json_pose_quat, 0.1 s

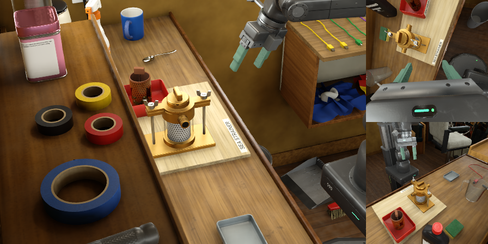R 394 -187 1154, 34 -19 -92, -91 -30 -28, 79. Base. Camera 1020 999 1959, -28 -75 -59, -93 37 -3
{"arm": {"position": [0.394, -0.187, 1.154], "rotation": [0.027, -0.780, 0.593, -0.199], "gripper": 0.079}, "base": [0.000, 0.000, 0.000]}

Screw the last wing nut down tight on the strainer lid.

{"arm": {"position": [0.392, -0.185, 1.154], "rotation": [0.027, -0.782, 0.590, -0.198]}}
